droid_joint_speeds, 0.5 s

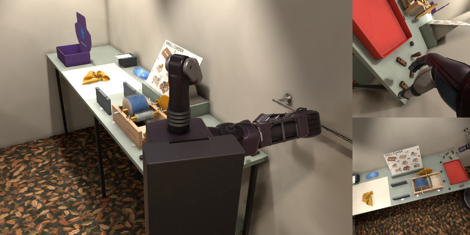R joints 99 82 -126 98 61 -27 7, 472 -434 96, 12 -30 -95, 93 38 -1, 56, tips 13 4 106, 20 72 106, 5 73 106, -9 33 55, -18 33 50. Torso joints 683. Base. Camera -803 200 963, 86 -20 -47, -22 -98 1

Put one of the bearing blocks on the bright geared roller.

[-0.72, -0.46, 0.55, -1.18, 1.77, 0.18, -1.82, 0.57, 0.000, 0.020, 0.000, 0.000, -0.009, -0.001, 0.000, -0.009, -0.001, 0.000, 0.000, 0.000, 0.000, 0.000, 0.000, 0.003, 0.000, 0.000, 0.000]
